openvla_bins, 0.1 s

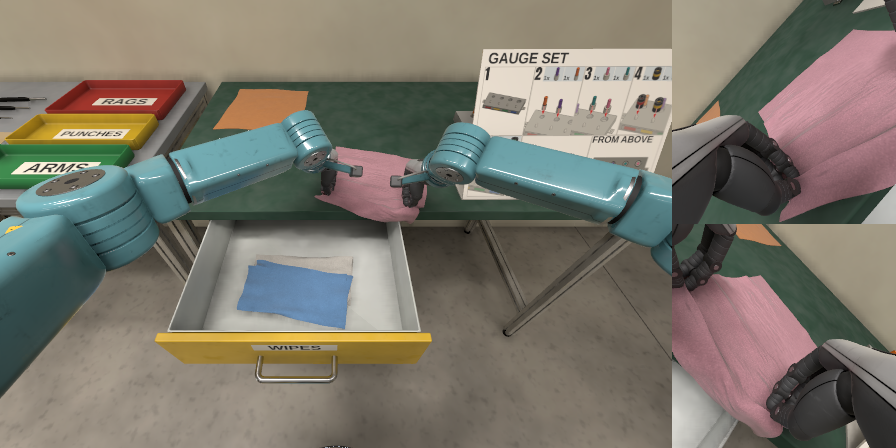R 163 -47 632, 0 67 74, 0 -74 67, 0, tips 14 45 121, 23 49 123, 5 49 122. L -19 -79 664, 0 66 75, -14 75 -65, 0, tips 17 -44 122, 22 -56 125, 4 -53 123. Base. Head 0 49. Camera 1312, 0 -66 -75

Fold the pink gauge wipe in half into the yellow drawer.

128 128 127 129 127 128 0 128 128 128 128 128 128 128 128 128 128 127 127 128 128 128 0 128 128 128 128 128 128 128 128 128 128 128 128 128 128
